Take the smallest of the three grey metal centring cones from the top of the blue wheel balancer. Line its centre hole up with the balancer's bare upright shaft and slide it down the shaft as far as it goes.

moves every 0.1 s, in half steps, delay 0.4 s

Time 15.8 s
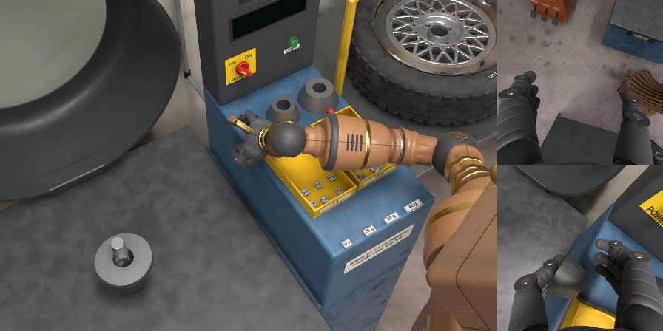C555 R491787468457571555541461583046t500467645i523532646m500531647r477531646e602752430 L437720162473593526571501570126t500576645i523426647m500426647r477426647e525710160

R509498492486510501500
R509500492484510501500
R507500492484510503500t500501499
R507498492486510503500
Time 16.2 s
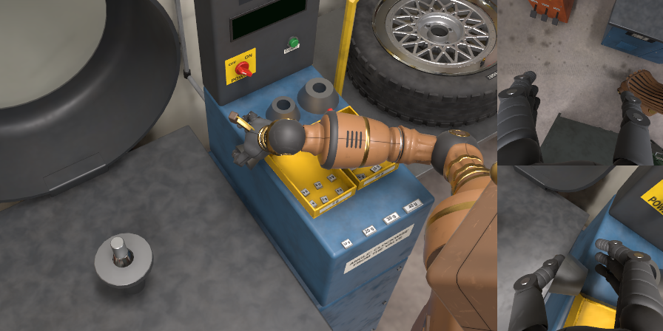C555 R492787467459575552546468583046t500467645i523532646m500531647r477531646e601751431 L437720162473593526571501570126t500576645i523426647m500426647r477426647e525710160

R507498492488510501500
R507498494488510501500
R505498493488508501500
R505498495492504500500
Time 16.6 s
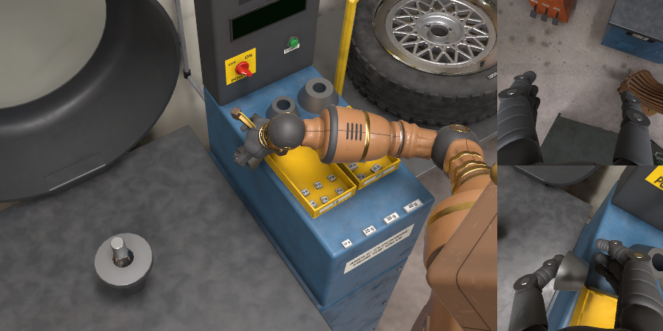C555 R493788465462580546553478582047t500467645i523532646m500531647r477531646e601749433 L437720161473593526571501570126t500576645i523426647m500426647r477426647e525710160

R503498497496502501500
R504500499498502500500
Rt500503500
hold
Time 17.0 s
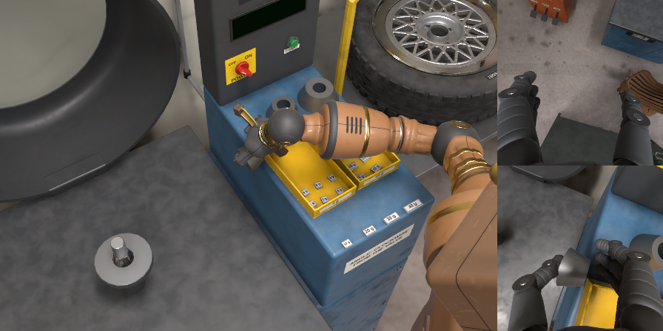C555 R494788463465584542559485580047t500466645i523532646m500531647r477531646e601747434 L437720162473593526571501570126t500576645i523426647m500426647r477426647e525710160

hold
R502500500498502502500
R504500499499506504500t500501500i500497500m500497500r500497500
R504500499499506504500t500505499i500498500r500498500
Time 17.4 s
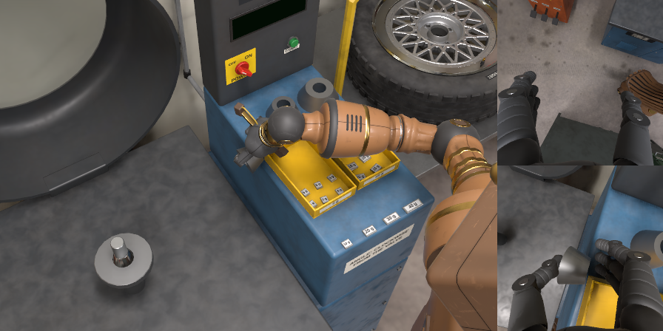C555 R495788463465585540560487579048t500466645i523532646m500531647r477531646e601747434 L437720161473593526571501570126t500576645i523426647m500426647r477426647e525710160

R502500500499504504500t500510498i500496499m500495499r500496499
R500500500t500516496i500494499m500494498r500494499
R500500500t500514497r500495499
R500500500t500512496i500495499m500496499r500496499
R500502500t500510497m500495499r500497499
